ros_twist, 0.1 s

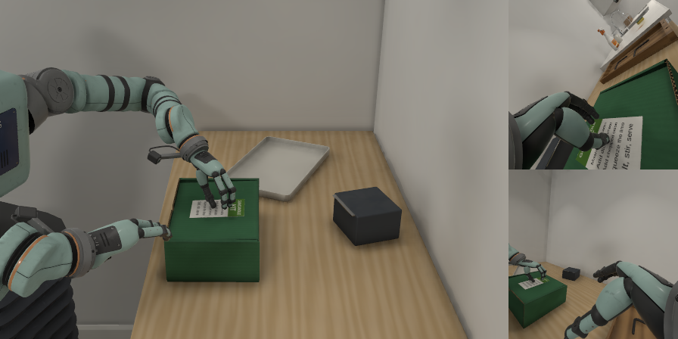R 529 -152 1104, -18 72 -67, 77 53 36, 81, tips 13 -11 103, 18 89 104, 3 90 105. L 487 233 972, 32 -13 -94, -87 36 -35, 28, tips 14 -19 105, 18 -59 105, 4 -60 106. Base. Camera 1015 -854 1627, -34 83 -43, 92 38 0

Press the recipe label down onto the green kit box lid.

right_twist: {linear: {x: 0.000, y: 0.000, z: 0.000}, angular: {x: 0.00, y: 0.00, z: 0.00}}
right_gripper: {position: 0.081}
right_thumb: {thumb_x: 0.000, thumb_y: 0.000, thumb_z: 0.000}
right_index: {index_x: 0.000, index_y: 0.000, index_z: 0.000}
right_middle: {middle_x: 0.000, middle_y: 0.000, middle_z: 0.000}
left_twist: {linear: {x: -0.071, y: -0.025, z: 0.002}, angular: {x: 0.00, y: 0.00, z: 0.00}}
left_gripper: {position: 0.031}
left_thumb: {thumb_x: 0.000, thumb_y: 0.000, thumb_z: 0.000}
left_index: {index_x: 0.000, index_y: 0.000, index_z: 0.000}
left_middle: {middle_x: 0.000, middle_y: 0.000, middle_z: 0.000}
cmd_vel: {linear: {x: 0.000, y: 0.000}, angular: {z: 0.00}}
